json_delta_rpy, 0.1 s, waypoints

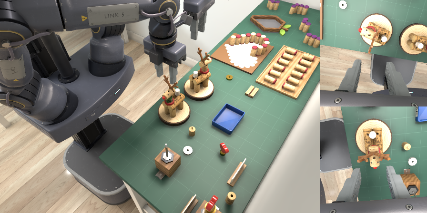R 430 66 211, 0 0 -100, 99 -11 0, 40. L 432 250 255, 0 0 -100, 0 -100 0, 39. Base. Camera 728 -339 685, -40 49 -77, 82 56 -8

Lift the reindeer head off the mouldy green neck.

{"right": {"position": {"x": 1.3, "y": -0.4, "z": -26.8}, "rotation": {"roll": -0.3, "pitch": -0.3, "yaw": -0.3}}, "left": {"position": {"x": 0.5, "y": 0.3, "z": -0.5}, "rotation": {"roll": 0.1, "pitch": -0.2, "yaw": 0.0}}, "base": {"forward": -0.2, "left": -0.3, "turn_left": 0.0}}
